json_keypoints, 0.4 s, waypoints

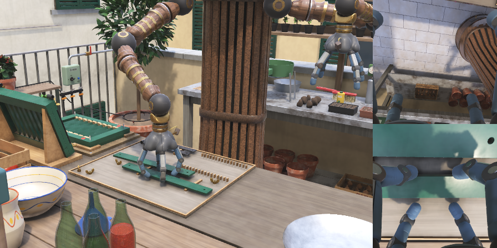R 729 -58 38, 0 0 -100, 85 52 0, 82, tips 0 -51 179, 51 0 179, 0 51 179, -51 0 179. L 396 550 404, 0 0 -100, 63 -77 0, 195, tips 0 110 179, 110 0 179, 0 -110 179, -110 0 179. Base. Camera 2086 582 728, -89 -35 -31, -37 93 1
{"right": {"points": [729.4, -57.8, 158.1, 685.4, -84.0, 38.3, 772.1, -31.0, 38.0], "thumb": [0.0, -50.5, 178.7], "index": [50.6, 0.1, 178.7], "middle": [0.2, 50.7, 178.9], "ring": [-51.0, 0.1, 178.6]}, "left": {"points": [395.9, 550.0, 523.7, 463.8, 467.0, 403.3, 327.2, 633.5, 404.1], "thumb": [0.0, 109.7, 178.8], "index": [109.8, 0.0, 178.8], "middle": [0.0, -109.7, 178.8], "ring": [-109.8, 0.0, 178.8]}, "base": [0.0, 0.0, 0.000]}

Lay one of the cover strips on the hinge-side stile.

{"right": {"points": [730.4, -57.8, 149.5, 686.7, -83.9, 29.6, 773.4, -31.0, 29.5], "thumb": [0.0, -50.6, 178.7], "index": [50.2, 0.2, 178.7], "middle": [0.4, 49.9, 178.6], "ring": [-50.4, -0.2, 178.3]}, "left": {"points": [395.9, 550.1, 523.6, 463.8, 467.0, 403.2, 327.2, 633.6, 404.0]}, "base": [0.1, -0.1, 0.000]}
